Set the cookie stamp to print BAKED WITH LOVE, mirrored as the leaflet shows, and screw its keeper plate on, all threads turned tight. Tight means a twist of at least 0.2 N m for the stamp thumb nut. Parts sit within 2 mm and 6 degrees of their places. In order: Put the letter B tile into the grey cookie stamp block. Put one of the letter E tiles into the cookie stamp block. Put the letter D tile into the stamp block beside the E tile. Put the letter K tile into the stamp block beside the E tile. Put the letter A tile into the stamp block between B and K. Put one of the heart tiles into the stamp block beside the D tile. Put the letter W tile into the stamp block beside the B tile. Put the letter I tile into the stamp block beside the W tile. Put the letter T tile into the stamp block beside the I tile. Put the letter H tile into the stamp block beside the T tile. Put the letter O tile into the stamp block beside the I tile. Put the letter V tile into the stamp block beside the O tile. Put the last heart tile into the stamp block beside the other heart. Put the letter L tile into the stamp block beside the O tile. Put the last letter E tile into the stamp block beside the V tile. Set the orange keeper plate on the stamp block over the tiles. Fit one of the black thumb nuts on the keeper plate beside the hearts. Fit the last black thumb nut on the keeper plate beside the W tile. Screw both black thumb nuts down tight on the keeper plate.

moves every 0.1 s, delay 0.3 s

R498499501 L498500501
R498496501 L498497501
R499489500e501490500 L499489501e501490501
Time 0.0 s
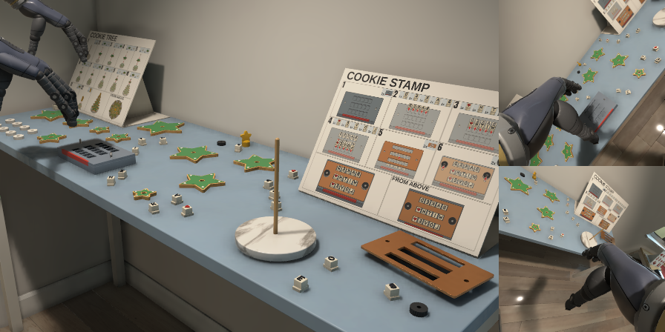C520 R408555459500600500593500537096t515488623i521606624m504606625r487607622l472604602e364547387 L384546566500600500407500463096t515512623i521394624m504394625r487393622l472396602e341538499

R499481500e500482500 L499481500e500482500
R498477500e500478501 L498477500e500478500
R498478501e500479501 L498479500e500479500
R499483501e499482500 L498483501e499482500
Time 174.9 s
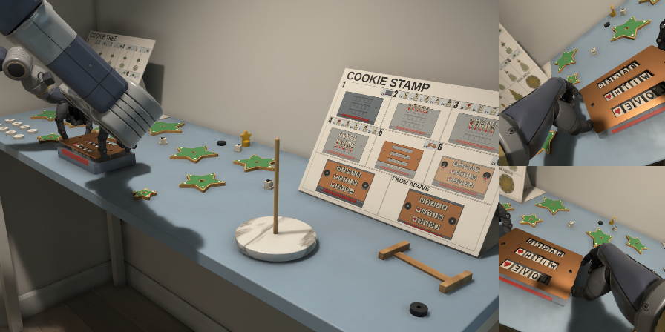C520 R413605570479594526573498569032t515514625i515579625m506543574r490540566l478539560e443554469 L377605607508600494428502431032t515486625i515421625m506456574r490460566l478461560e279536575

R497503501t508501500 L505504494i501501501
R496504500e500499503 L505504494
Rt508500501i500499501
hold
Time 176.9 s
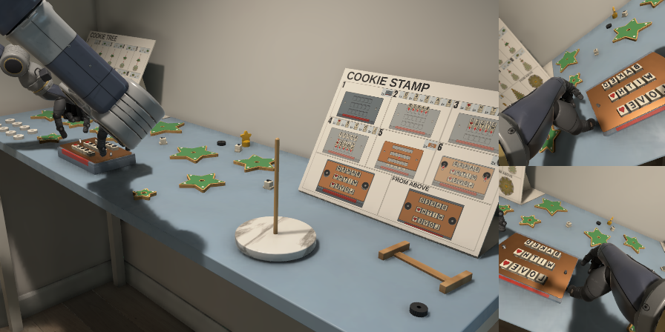C520 R414600568478594526573497569033t518513625i515579625m506543574r490540566l478539560e445554467 L375600608509599494427502431032t518485625i516421625m506456574r490460566l478461560e277532576

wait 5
Lt500501500i499498500
Lt500507501i499492501
Lt500516501i500483501
Lt500522499i500479499
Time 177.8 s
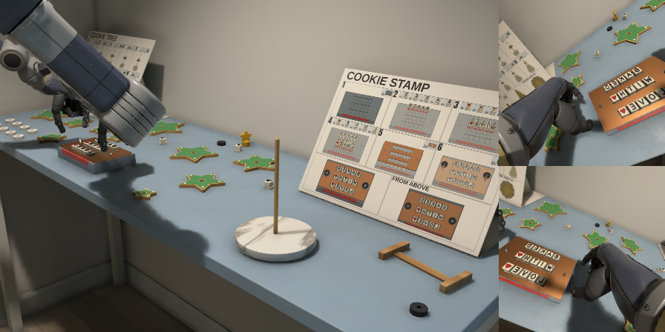C520 R414599568478594526573498569032t515514624i515579625m506543574r490540566l478539560e446553467 L375599608509599494427502431032t515485625i515421625m506456574r490460566l478461560e276531576

Lt500519497i500483497
Li500491498
hold
hold
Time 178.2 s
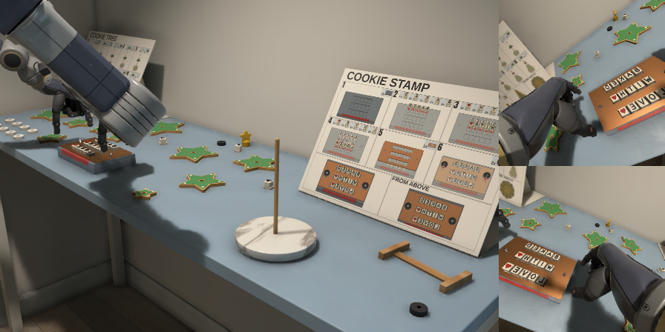C520 R414599568478594526573498569032t515514624i515579625m506543574r490540566l478539560e446553467 L375599608509599494427502431065t515507624i515398625m506456574r490460566l478461560e276531576

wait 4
Rt500499500i500502501
Rt499492501i499510501
Rt500483501i500518501
Rt500478499i500521498
Rt500482497i501515497
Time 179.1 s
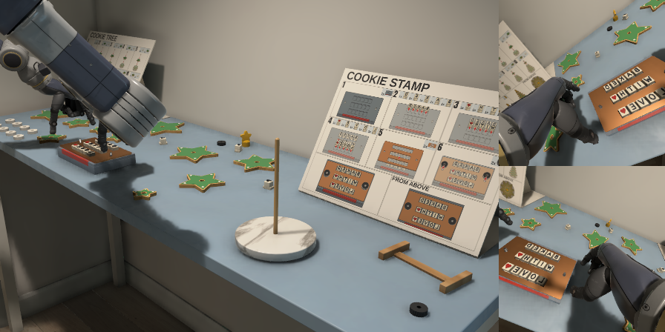C520 R414599568478594526573498569034t515513624i515581626m506543574r490540566l478539560e446553467 L375599608509599494427502431071t515512623i515395624m506456574r490460566l478461560e276531576

hold
Rt500496499
hold
hold
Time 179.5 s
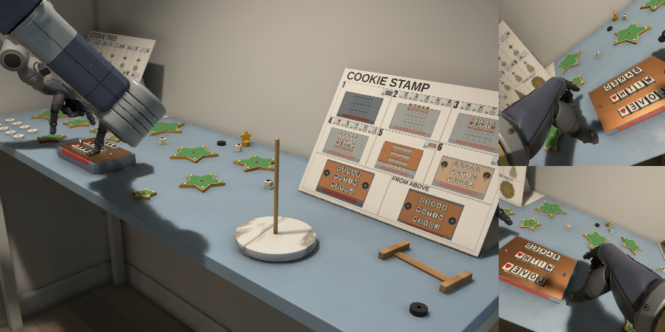C520 R414599568478594526573498569068t515490624i515602625m506543574r490540566l478539560e446553467 L375599608509599494427502431071t515512623i515395624m506456574r490460566l478461560e276531576

hold
hold
hold
hold
hold
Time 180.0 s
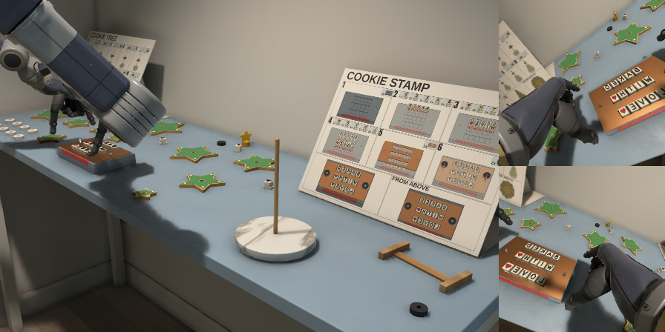C520 R414599568478594526573498569071t515488623i515604624m506543574r490540566l478539560e446553467 L375599608509599494427502431071t515512623i515395624m506456574r490460566l478461560e276531576

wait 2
R500493499t500504501i500496501e505495503 L500493499t500490502i500509502
R500488499t500511501i500488501 L500488499t500484501i500516500
R500490498t500512501i500488501 L500491499t500483496i500515497
R500496498t500512499i500492499 L500496498t500487491i500511490
Rt500510493i500491489 Lt501488484i501512484
Rt500512486i500490484 L500499499t501490487i501511487
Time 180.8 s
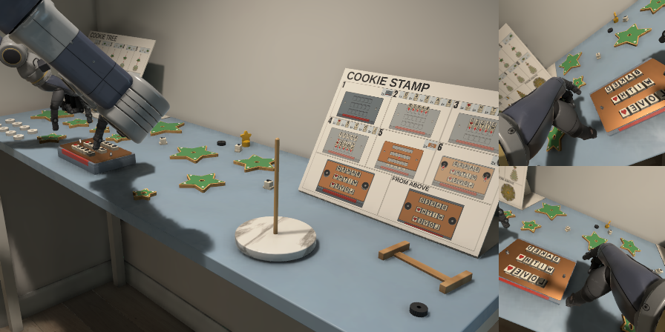C520 R414596568478594526573498569058t515496624i515594626m506543574r490540566l478539560e447552468 L375596609509599494427502431052t515500624i515408625m506456574r490460566l478461560e276530577

Rt501511484i501490484 Lt500495496i500501499
Rt501511489i501492492 Lt500496498i500502500m500500499r500500499l500500499
Rt499502498i500498499 Lt500498498i500502498m500501500r500500501l501500500
Rt500505498i501495498m500500498r500500498l501500498 Li501502496m500500501r500500501
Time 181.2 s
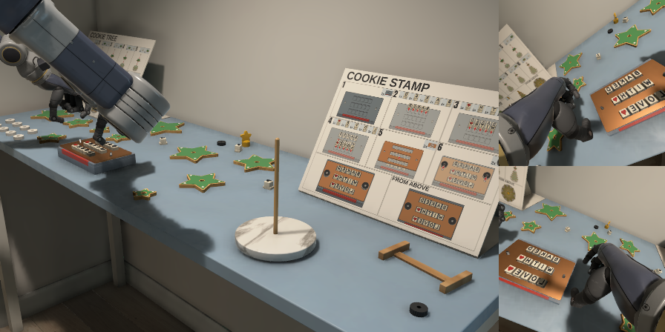C520 R414596568478594526573498569035t516511615i516580613m506543574r490540566l478539560e447552468 L375596609509599494427502431029t516484608i516423609m506456574r490460566l478461560e276529577

Rt500502499i500499499m500500501r500500501l501500500 Lt500499498i500501498m500500501
Rt501505497i501495498m500501500r500500499l500500499 Li500503499 B503500496
Rt501500499i500500501m500500501r500500501l500500501 Lt501496499i501507498m500500498r500500498l500500498 B511499485
Rt500502499i500497499m500500499r500500499l500500499 Lt500499500i500501500m500501500r499500500l499500500 B521497470
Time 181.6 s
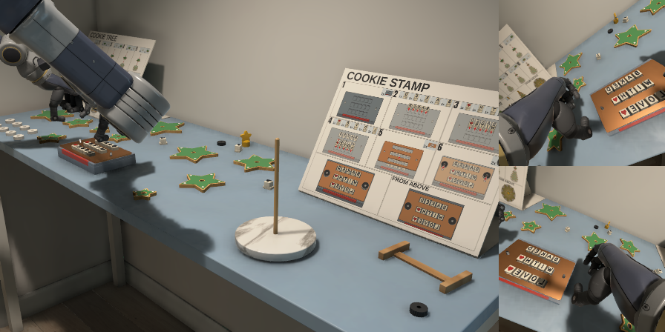C520 R414596568478594526573498569024t516519607i517573607m506543573r490540565l479539559e447552468 L375596609509599494427502431026t516481607i516424608m506456574r490460566l479461560e276529577

Rt500499500i500502500m500500501r500500501l500500501 Lt500497500i500502500m500500499r500500499l500500499 B531495455
Lt500501501i499498501m500500501r500500501l500500501 B539493444
Li500499500 B545492435
B548491430
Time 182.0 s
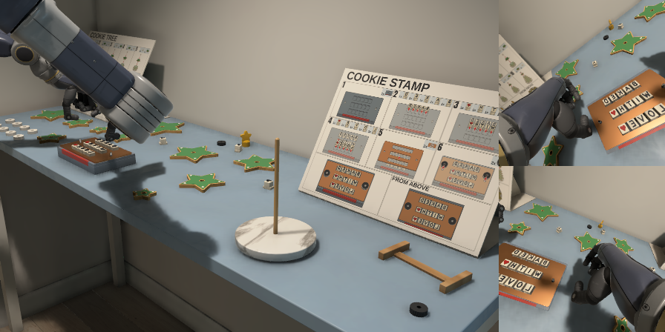C520 R424595567480594528577497564021t516521606i517571607m506543573r490540565l479539559e450552466 L388595610509599493423503436022t516479606i517428607m506457574r490460566l478461559e284529583

Li500499500 B549490429
B548491431
B544492436
B538493445
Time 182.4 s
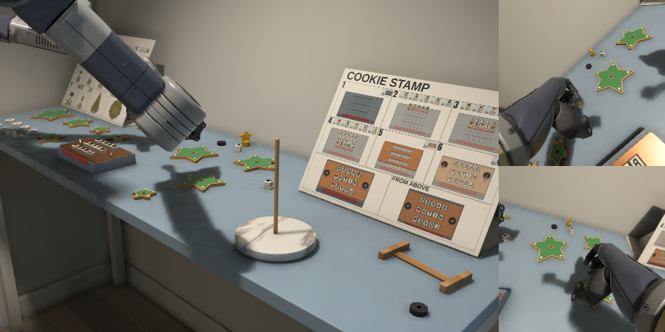C520 R463596559487594531589498545023t517520606i517574607m506544574r490540566l479539560e466552453 L438596609506599491411502455023t516480607i517427607m506457574r490460566l479461560e334529607

L497499499500500500500 B530495457
B520497470
L497498499 B509498485
Le505497503
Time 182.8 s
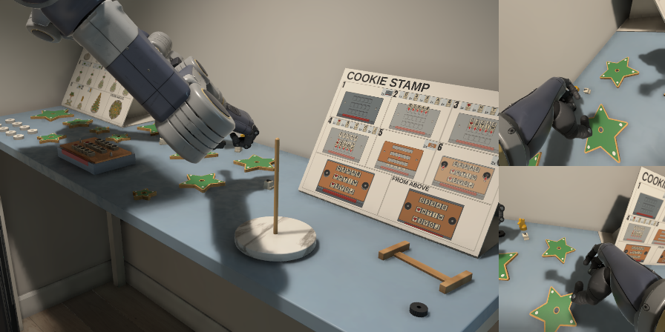C520 R490596546492594533596498529024t517520606i517574607m506544574r490540566l479539560e475552442 L473596600504599490404501471023t516480607i517427608m506457574r490460566l479461560e370529616

hold
hold
hold
hold
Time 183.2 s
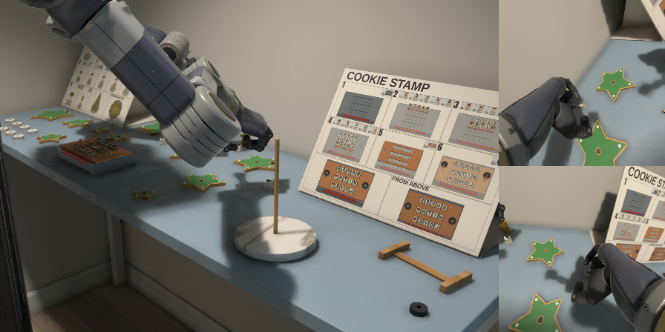C520 R493596543493594534596498527024t517520606i517574607m506544574r490540566l479539560e476552440 L478595598504599490404502473023t516480607i517427608m506457574r490460566l479461560e376528617

hold
hold
hold
hold
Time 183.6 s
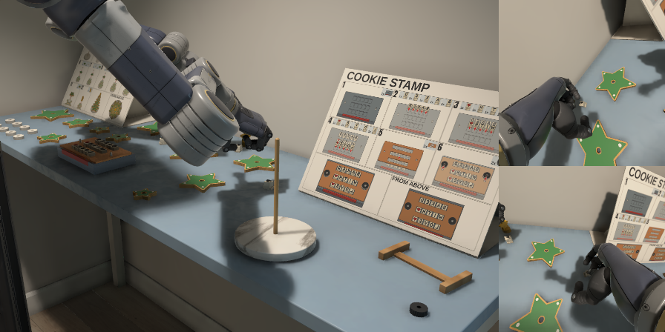C520 R494596544493594533596498527024t517520606i517574607m506544574r490540566l479539560e476552440 L478596598504599490404501473023t516480607i517427608m506457574r490460566l479461560e376528617

L498499512502491501500
L498500526503480502500
L497501540504470503500
L496506548505464504500e511525488
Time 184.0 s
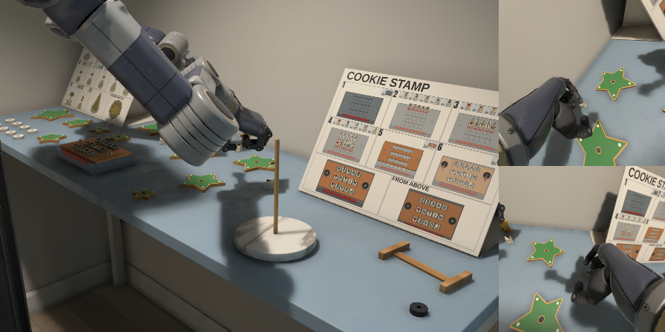C520 R493596544493594533596498527024t517520606i517574607m506544574r490540566l479539560e476552440 L478595600504600492405501468023t516480607i517427608m506457574r490460566l479461560e376530617

L496522541504468504500e516525488
L497538528503478503500e516525487
L498540514502489502500e511520488
L499533504e507514491
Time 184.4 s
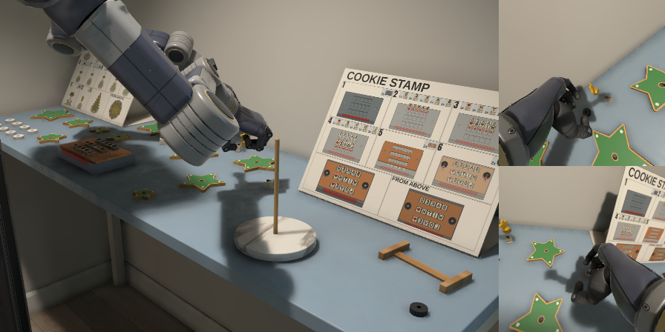C520 R493596544493594533596498527024t517520606i517574607m506544574r490540566l479539560e476552440 L476600619502600498430500429023t516480607i517427608m506457574r490460566l479461560e378540611

L499518499501499500500e504507495
L499505498
L499500498
hold
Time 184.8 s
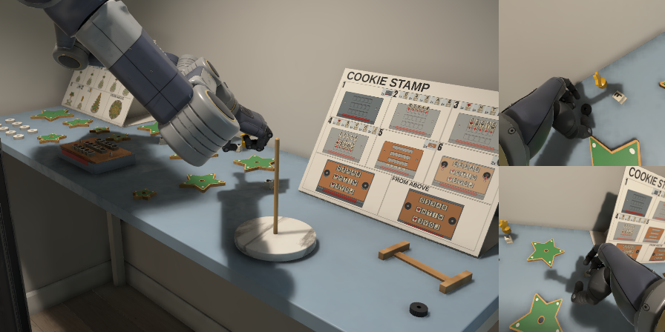C520 R493596544493594533596498527024t517520606i517574607m506544574r490540566l479539560e476552440 L476614623500600499437499422023t516480607i517427608m506457574r490460566l479461560e381546607

hold
hold
L499503501
L499508502501501500500
L499509501
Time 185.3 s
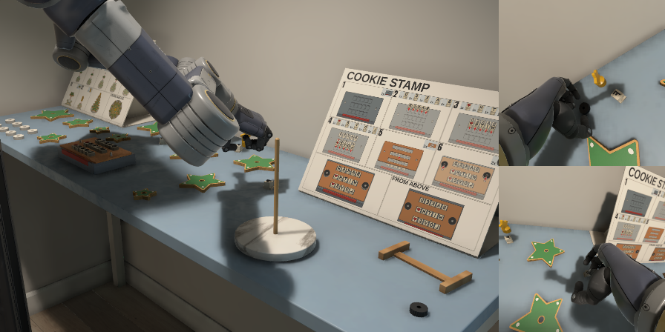C520 R493596544493594533596498527024t517520606i517574607m506544574r490540566l479539560e476552440 L476614623500600500438500422023t516480607i517427608m506457574r490460566l479461560e381547607

L500506499
L500504499
hold
L499500499
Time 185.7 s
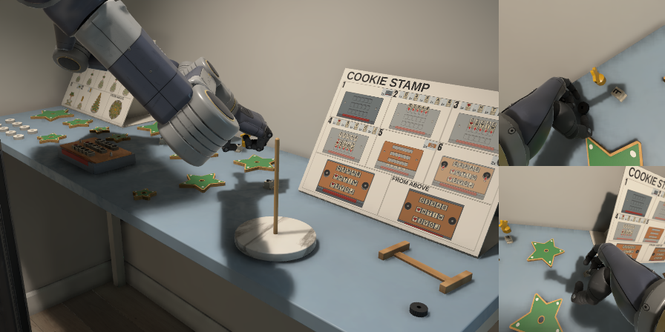C520 R493596544493594533596498527024t517520606i517574607m506544574r490540566l479539560e476552440 L476617624500600501437500422023t516480607i517427608m506457574r490460566l479461560e382548606

hold
hold
R509499491499501500500 Lt501495499i501505500
R520499482499502500500
R531499473498503499500e503492480 Lt501495500i501505500
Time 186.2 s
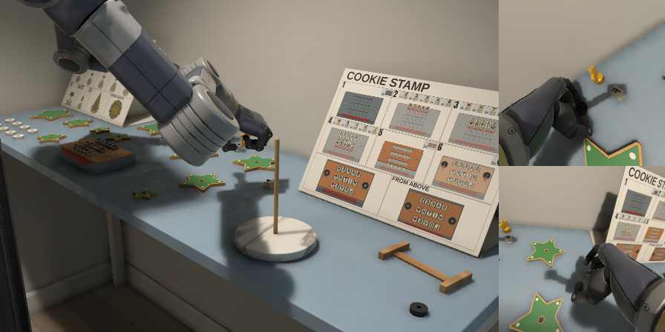C520 R493596544493594533596498527024t517520606i517574607m506544574r490540566l479539560e476552440 L476618624500600501437500422023t516480607i517427608m506457574r490460566l479461560e382548606

R538499467497504499500e505488477 Li500505500
R543499463497504499500e505486476 Li500505500
R544499462496504500500e504486477 Lt500498500i500505500
R545499461496504500500e504486480 Lt500497499i500505500
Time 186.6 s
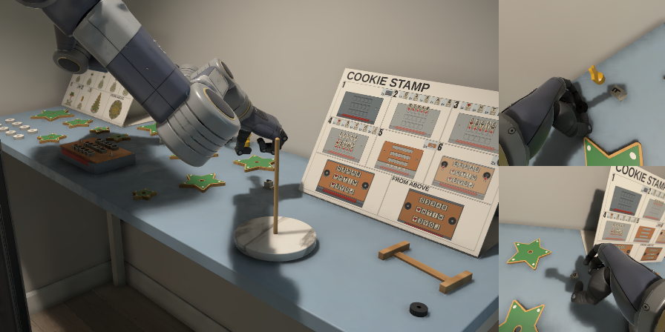C520 R504596535495595531597498523024t517520606i517574607m506544574r490540566l479539560e476550435 L476618624500600500437500422015t517475606i518432607m506457574r490460566l479461560e382548606

R546499461497504499500e504485482 Lt500500499i500501499
R546499461497505499500e505484484 Lt500496498i501504498m500500498r500499498l500500498
R545499461496505499500e506484488 L499499499t500493497i501507496m500500497r500500497l501500497
R545499461496504500500e506485491 L499496499t501492497i502508496m500500497r500500497
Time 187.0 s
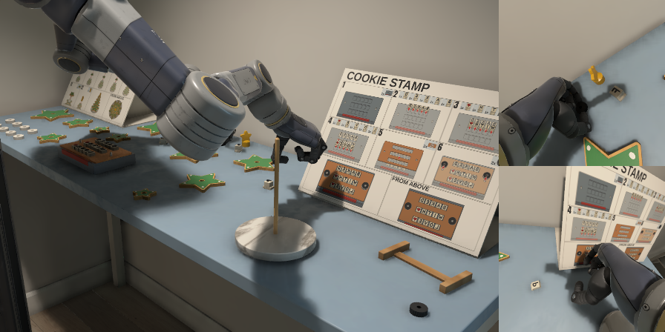C520 R524596519497596526598498518024t517520606i517574607m506544574r490540566l479539560e478544425 L476618624500600501437500422012t517473607i518436608m506457574r490460566l479461560e382548606

R544499461496504500500e506485493 L499492499t501491497i502510496m500500497r500500497l501499497
R540499457496505499500e504486491 L499489499m500500497r500500497
R533499452496505499500e500488487 L499487500m500500497r500500497l500500498
R522499447496505500500e494491482 L499484500m500500497r500500497l500500498
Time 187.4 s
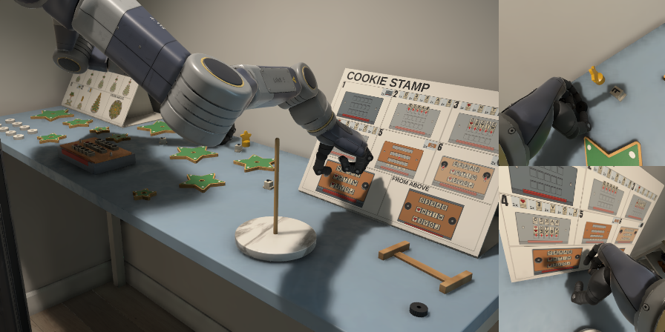C520 R546596499499598520599499510024t517520606i517574607m506544574r490540566l479539560e481535418 L476617623500600501437500422011t518472606i518436607m506457571r490460563l479461556e382547606

R512499443496506500500e488494477 L499480499
R503499441496506500500e484495474 L500473499m500500497r500499497l500499498
R498499441496505500500e481494473 L499467500
R497499440496505500500e480494475 L499467499m500500497l500499498
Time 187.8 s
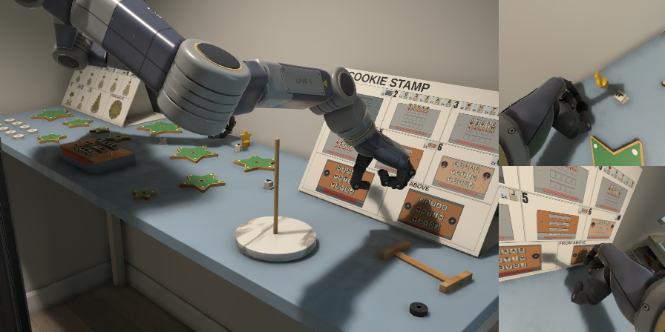C520 R557596477500599514600499502024t517520606i517574607m506544574r490540566l479539560e478531410 L476610623500600500437500422010t518472607i518436608m506456567r490460559l479460554e381545608

R497500440496505500500e480493477 L499471500m500499498r499499499
R497500441495505501500e481493480 L500482500
R497500441495505501500e482493482
R497503441496505501500e483493484 Lm500499499r500499499l500499499
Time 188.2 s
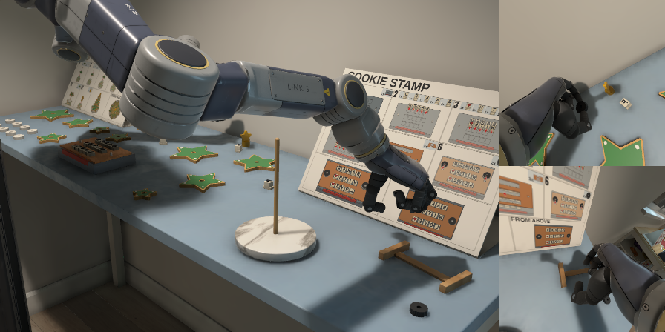C520 R556595450501600508600499494024t517520606i517574607m506544574r490540566l479539560e469529398 L476597623500600501437501422011t518472607i518436608m506456564r490459557l478459551e380540611

R497509444496505501500e485496488 L499500500
R498524458497504500500e490506497
R498538474498502500500e497515506
R498539488e501517510 L499500500
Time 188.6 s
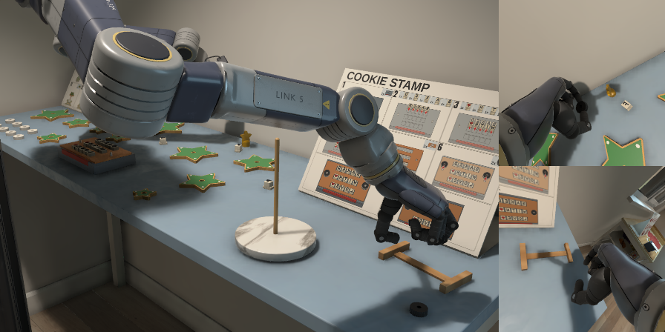C520 R555598424500600502599500487024t517520606i517574607m506544574r490540566l479539560e461526391 L476595623500600501437500422011t518472607i518436608m506455563r490458556l478458551e380540612

R499530497e503514510
R499516501
R499504501
hold
